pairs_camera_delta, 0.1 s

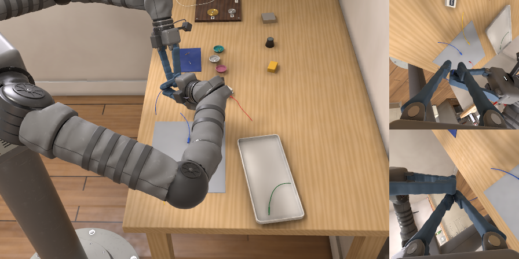R -85 -125 1396, -54 -13 83, 37 85 37, 2. L -61 -147 1413, 18 95 26, 53 13 -84, 16. Camera 1872, -5 -68 -73

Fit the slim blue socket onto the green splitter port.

R: position x=+0 y=+0 z=+0 grip=-2 | L: position x=+1 y=-1 z=+1 rotation rx=+0.1 ry=+0.0 rz=-0.1 grip=+1
